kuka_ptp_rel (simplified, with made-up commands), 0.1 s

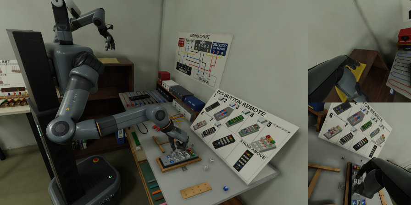R joints -45 27 37 127 27 -64 34, 247 -617 64, 3 -2 -100, 63 -77 4, 6, tips 17 30 123, 25 62 125, 6 44 75, -13 40 66. L joints 97 92 -56 122 -92 107 -98, 427 216 411, 0 0 -100, -82 -57 0, 96, tips 17 13 122, 29 -106 123, 6 -107 125, -18 -107 121. Torso joints 625. Camera -232 -870 555, 67 59 -44, 68 -73 6

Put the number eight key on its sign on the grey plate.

R: PTP_REL {A1 4.01, A2 0.23, A3 -2.14, A4 -1.30, A5 -5.69, A6 -4.28, A7 5.97}
R: GRIP(7.3)
L: PTP_REL {A1 0.01, A2 0.14, A3 0.06, A4 0.11, A5 0.08, A6 -0.01, A7 0.00}
